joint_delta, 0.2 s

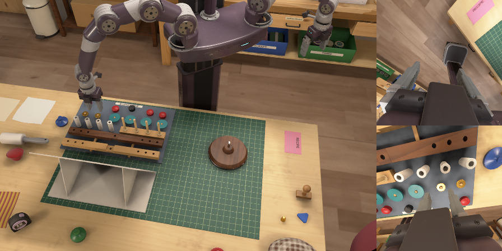R joints 98 56 31 68 0 26 -63, -3 -621 91, 0 2 -100, -57 -82 -1, 44. L joints 35 7 20 127 0 26 -35, 283 342 314, 0 0 -100, 0 -100 0, 94. Torso joints 942. Base. Camera 1167 -665 1311, -57 25 -78, 42 91 -1

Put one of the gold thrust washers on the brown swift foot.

R500508500494496494504500 L500500500500499500501500 B500500500
